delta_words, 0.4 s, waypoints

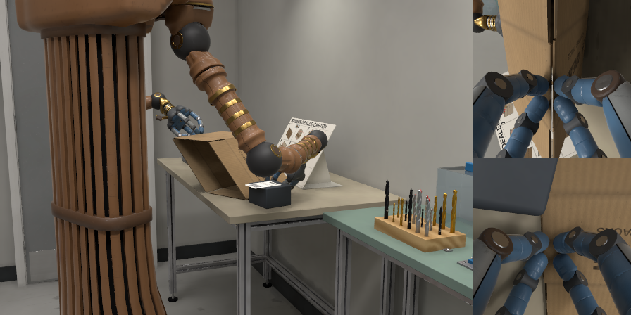R 143 440 1982, -55 72 43, 4 -49 87, 15, tips 0 -19 180, 16 -1 179, -1 16 179, -19 -3 180. L -178 252 2234, 68 49 -54, -71 62 -34, 15, tips 0 16 179, 18 -1 179, 1 -18 179, -16 0 179. Base. Camera 467, 0 16 99, 100 0 0

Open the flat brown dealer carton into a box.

R right 5 up 9 near 4 tipaway 0 open 3t500499499i504501500m502504500r499503499 L right 69 up 53 near 55 tipaway 2 tipleft 2 close 1t500500500i498503499m499501499r500497500 B500500500
